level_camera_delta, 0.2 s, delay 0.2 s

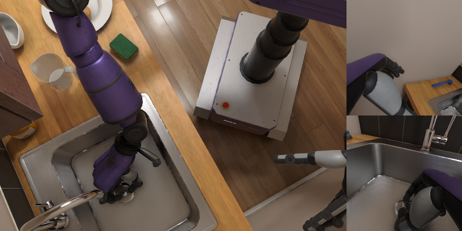R -180 1297 -21, 20 88 -42, -86 -5 -51, 11, tips 29 55 194, 30 108 196, 11 76 126, -17 71 112, -37 69 101. L 358 957 -8, -74 61 -28, -36 -1 93, 168, tips 26 18 216, 37 -182 218, 7 -183 219, -22 -184 213, -49 -181 180. Camera 1311, 0 98 22, 100 0 0

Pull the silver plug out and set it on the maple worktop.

R500502500500500500503t500500501i499502502m500500504r500500504l501499503 L500500500500500500500
